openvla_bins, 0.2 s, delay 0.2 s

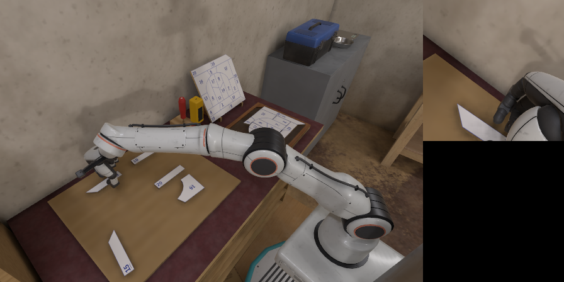R -387 145 902, 1 75 66, -77 -41 48, 17, tips 24 39 155, 24 94 157, 9 62 105, -14 57 94, -30 56 84. Base. Camera 744, 1 -74 -67

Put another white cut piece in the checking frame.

128 128 128 128 128 128 31 128 128 128 128 128 128 128 128 128 128 128 128 128 128 128 128 128 128
